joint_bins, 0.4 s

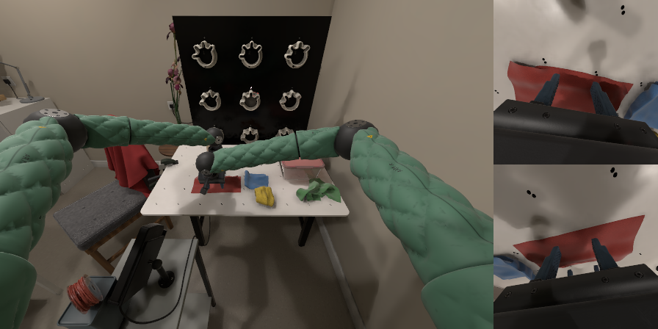R joints 89 10 -107 94 -116 71 -91, 777 179 37, 37 1 -93, -5 100 -1, 57. L joints 94 33 -114 84 -82 70 52, 878 182 35, -4 0 -100, 5 -100 0, 57. Torso joints 643. Base. Head 2 36. Camera 154 6 637, 80 3 -60, 4 -100 0

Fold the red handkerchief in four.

127 127 127 127 127 127 128 131 127 128 128 127 127 127 128 132 128 128 128 128 128 128
